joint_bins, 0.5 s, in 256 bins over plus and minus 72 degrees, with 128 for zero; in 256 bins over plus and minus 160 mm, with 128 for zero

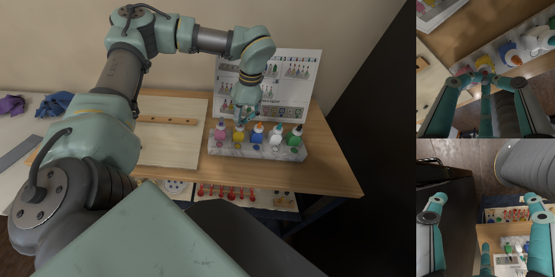R joints 155 48 -137 130 -80 88 123, 334 -254 1122, 0 0 -100, 0 100 0, 142, tips 0 -82 147, 71 41 147, -71 41 147. L joints 108 46 -108 104 -110 99 -30, 489 249 998, 0 0 -100, 57 -82 0, 7, tips 0 11 145, 12 -7 145, -9 -4 145. Torso joints 368. Base. Head 41 49. Camera 84 51 1400, 50 43 -75, 65 -76 0

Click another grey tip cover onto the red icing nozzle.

128 128 128 128 128 128 128 255 128 128 128 128 128 128 128 128 128 136 130 128 129 131 135 124 36 128 145 134 148 116 138 108 117 138 128 128 128 128 128 128
